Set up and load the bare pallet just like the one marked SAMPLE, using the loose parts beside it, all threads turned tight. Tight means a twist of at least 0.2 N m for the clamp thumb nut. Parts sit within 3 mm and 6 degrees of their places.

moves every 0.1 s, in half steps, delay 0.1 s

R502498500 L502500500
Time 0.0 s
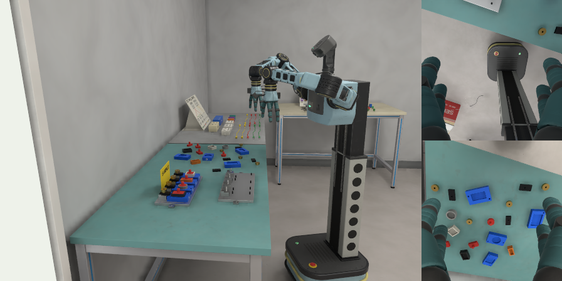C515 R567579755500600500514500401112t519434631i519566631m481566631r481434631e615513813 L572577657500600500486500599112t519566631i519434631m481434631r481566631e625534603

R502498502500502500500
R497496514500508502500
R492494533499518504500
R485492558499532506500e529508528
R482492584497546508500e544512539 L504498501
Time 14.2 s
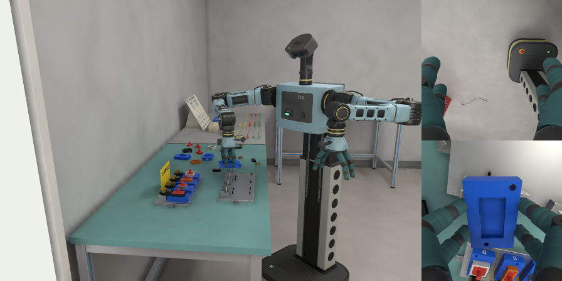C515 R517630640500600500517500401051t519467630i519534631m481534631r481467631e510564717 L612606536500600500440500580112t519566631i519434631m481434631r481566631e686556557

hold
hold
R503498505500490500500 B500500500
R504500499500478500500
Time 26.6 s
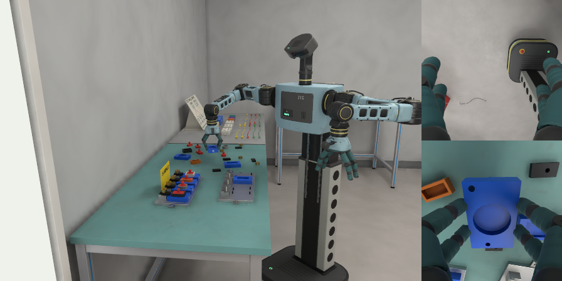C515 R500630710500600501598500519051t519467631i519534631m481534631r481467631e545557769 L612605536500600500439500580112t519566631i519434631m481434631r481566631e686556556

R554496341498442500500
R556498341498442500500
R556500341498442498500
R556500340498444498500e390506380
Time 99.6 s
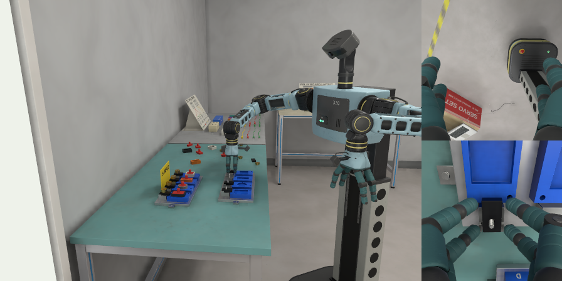C515 R523642652499600499488499401032t519476631i519524631m481524631r481476630e570567712 L609605490500600500462500593112t519566631i519434631m481434631r481566631e685556491

R523428539500522500500
R539426566500538500500
R550436591500554500500
R562460613500566498500
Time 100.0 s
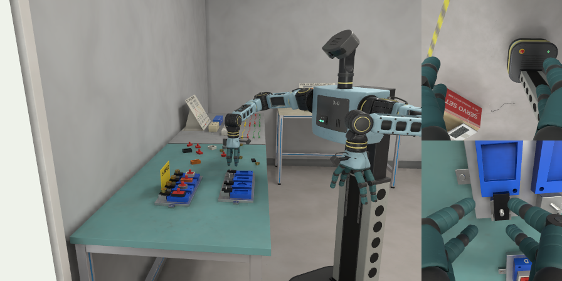C515 R527632659498600499474499403035t519474631i519526631m481526631r481475630e577562720 L609605490500600500462500593112t519566631i519434631m481434631r481566631e685556491

R570478627500574498500
R575492634500580498500
R579498637500582498500e629456550
R578502638500582498500e628460536
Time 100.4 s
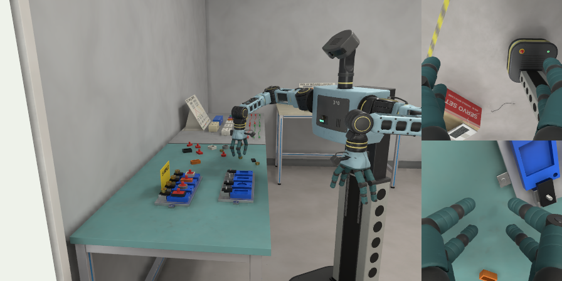C515 R537628679498600499438498421036t519474631i519526631m481526631r481474630e596554730 L609605490500600500462500593112t519566631i519434631m481434631r481566631e685556491

R579506637500582498500e629462526
R579520637500582498500e619462514
R577534634500580498500e605468505
R571550623500574498500
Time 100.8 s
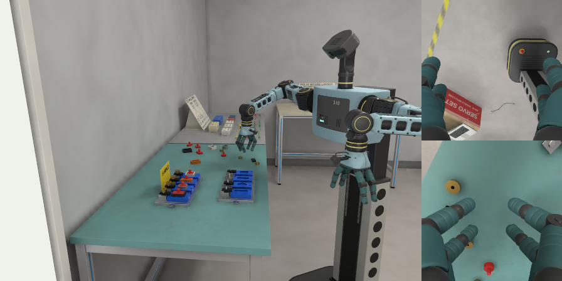C515 R549630701498600500410499457036t519474631i519526631m481526631r481474630e616548734 L609605490500600500462500593112t519566631i519434631m481434631r481566631e685556491

R561558609500564498500
R548552584500550498500
R534538557500534498500
R520522532
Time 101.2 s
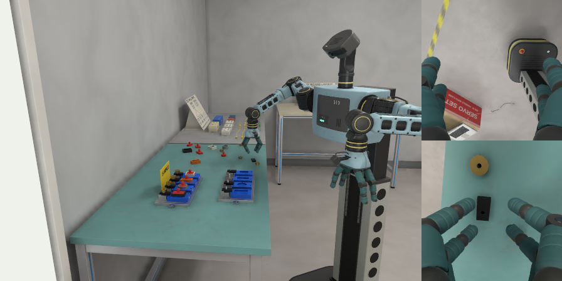C515 R557637717499600500401499487036t519474631i519526631m481526631r481474630e623546734 L609605490500600500462500593112t519566631i519434631m481434631r481566631e685556491

hold
R505502505502504500500
R502500502
hold
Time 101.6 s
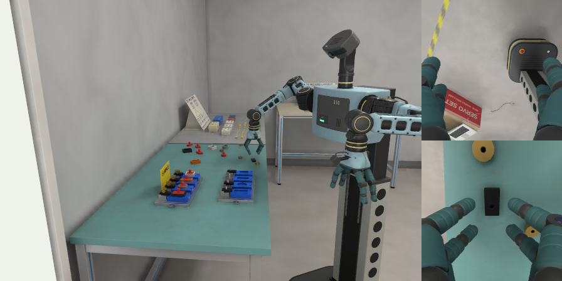C515 R560640721500600500400500495036t519474631i519526631m481526631r481474630e624546733 L609605490500600500462500593112t519566631i519434631m481434631r481566631e685556491

hold
R500520500
R500538500498498502500
R500552500
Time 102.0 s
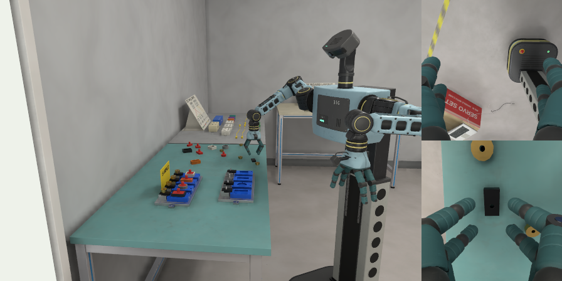C515 R559643721500600500400500495036t519474631i519526631m481526631r481474630e622546734 L609605490500600500462500593112t519566631i519434631m481434631r481566631e685556491

R500554502
R502544500500500500500
R502532500
R502518500
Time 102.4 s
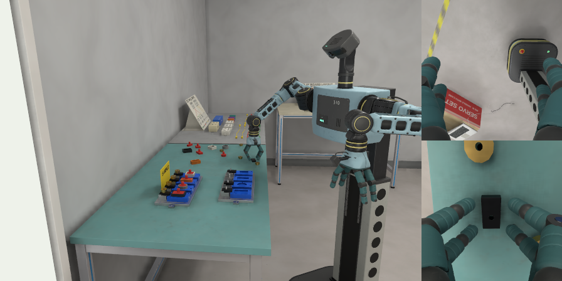C515 R559650721500600500400500495036t519474631i519526631m481526631r481474630e619548734 L608605490500600500462500593112t519566631i519434631m481434631r481566631e685556491

hold
hold
Rt500505500i500495500m500494500r500505500
Rt500511500i500489500m500488500r500511500
